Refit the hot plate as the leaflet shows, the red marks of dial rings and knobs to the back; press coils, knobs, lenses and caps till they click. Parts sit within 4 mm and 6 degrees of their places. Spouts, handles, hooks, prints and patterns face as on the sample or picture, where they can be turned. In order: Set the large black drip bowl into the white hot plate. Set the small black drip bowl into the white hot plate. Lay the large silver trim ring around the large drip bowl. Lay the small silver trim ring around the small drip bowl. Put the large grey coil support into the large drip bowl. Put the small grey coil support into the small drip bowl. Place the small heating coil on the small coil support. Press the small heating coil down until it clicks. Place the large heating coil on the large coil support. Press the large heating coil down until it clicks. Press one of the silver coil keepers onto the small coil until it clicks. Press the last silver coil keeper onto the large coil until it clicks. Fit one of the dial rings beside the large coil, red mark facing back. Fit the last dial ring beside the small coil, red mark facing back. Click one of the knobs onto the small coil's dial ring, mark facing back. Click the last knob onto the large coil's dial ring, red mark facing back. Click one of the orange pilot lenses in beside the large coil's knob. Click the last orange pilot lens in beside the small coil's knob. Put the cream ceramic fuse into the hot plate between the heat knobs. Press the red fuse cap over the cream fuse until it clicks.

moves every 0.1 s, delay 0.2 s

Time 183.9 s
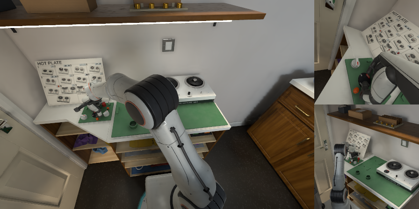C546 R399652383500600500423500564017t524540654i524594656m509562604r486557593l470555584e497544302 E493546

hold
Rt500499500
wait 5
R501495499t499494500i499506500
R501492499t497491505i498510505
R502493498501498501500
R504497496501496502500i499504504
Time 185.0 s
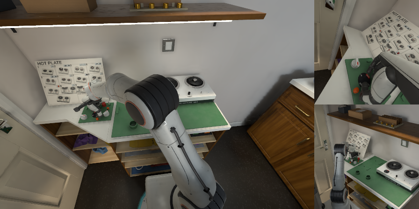C546 R399651383500600500423500564020t524537654i524596656m509562605r486557593l470555585e497544302 E493546

R504499496500496502500t501498502
R503500498500497501500t501499501
R502502499t500500501
R501502499t500500501
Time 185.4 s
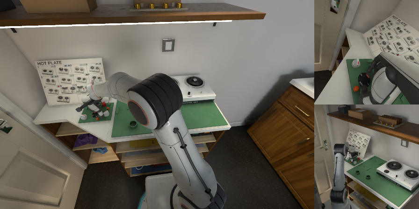C546 R400650382498600501420498560033t522529660i522604662m509562605r486557593l470555585e499543301 E493546

R501500499500500501500t500499500
Rt501500500
hold
hold
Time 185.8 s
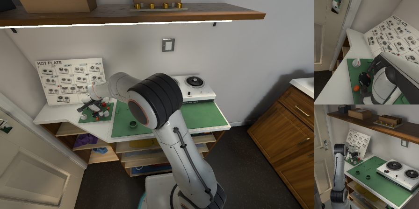C546 R400651381498600501420498559033t522529660i522604662m509562605r486557593l470555585e499543301 E493546

R501502499t501502498i500499500
R501505499t500503499i500496499m500500499r500500499l500501499
Rt501507499i501493498m500500495r500500496l501501497
Rt501510499i502490497l501501496
Rm500500495r500500496l501501496
